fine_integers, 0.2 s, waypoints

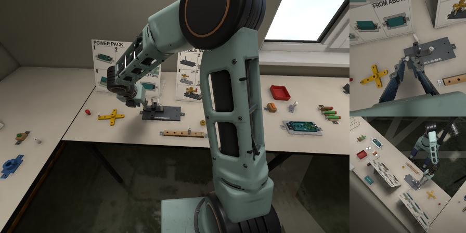R 533 261 909, 50 -7 -86, -14 -99 0, 24. Base. Camera -3 130 1428, 65 -4 -76, -6 -100 0
53288,26093,90938,29911,-2032,8092,2354,0,0,0

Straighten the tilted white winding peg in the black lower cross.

53931,26153,89656,29798,-2482,8049,2353,6,-17,-1
